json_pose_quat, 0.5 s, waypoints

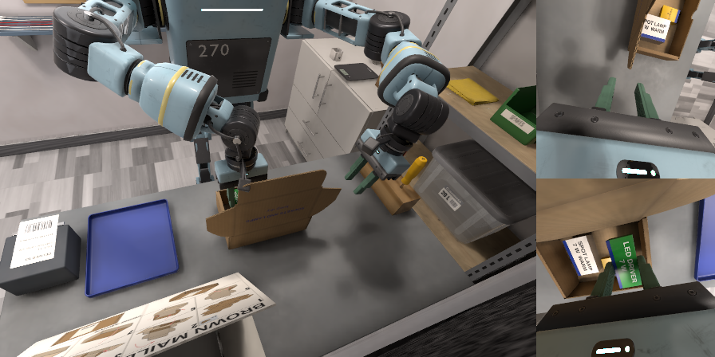R 541 -90 122, 14 0 -99, 1 -100 0, 39. L 617 168 202, -2 -27 -96, -100 2 2, 34. Base. Camera 903 -222 673, -57 31 -76, 34 93 12
{"right": {"position": [0.541, -0.090, 0.122], "rotation": [0.002, -0.998, -0.003, -0.070], "gripper": 0.039}, "left": {"position": [0.617, 0.168, 0.202], "rotation": [0.103, 0.694, -0.707, 0.088], "gripper": 0.034}, "base": [0.000, 0.000, 0.000]}

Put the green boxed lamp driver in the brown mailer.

{"right": {"position": [0.542, -0.081, 0.121], "rotation": [0.004, -0.997, 0.007, -0.074], "gripper": 0.034}, "left": {"position": [0.617, 0.167, 0.201], "rotation": [0.103, 0.694, -0.708, 0.088]}}
